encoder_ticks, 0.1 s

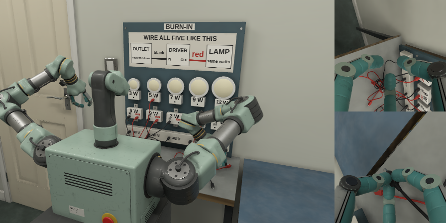R joints 116 28 -122 109 -140 132 106, 486 -287 75, 10 -68 -73, -13 72 -68, 5, tips 0 -7 143, 11 4 145, -11 4 145. L joints 138 72 -100 107 -122 113 19, 469 422 275, 55 0 -83, 77 37 51, 24, tips 0 20 146, 17 -10 147, -17 -10 147. Torso joints 197. Base. Camera -505 -367 583, 91 32 -28, 34 -94 2
3371,2361,659,3291,458,3545,3248,5,0,-7,143,11,4,145,-11,4,145,3619,2865,915,3262,664,3336,2268,24,0,20,146,17,-10,147,-17,-10,147,197,0,0,2048

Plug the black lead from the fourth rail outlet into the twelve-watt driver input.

3424,2358,733,3363,481,3477,3156,2,0,4,136,-11,-4,129,11,-4,129,3619,2865,914,3261,664,3336,2268,24,0,20,146,17,-10,147,-17,-10,147,197,0,0,2048
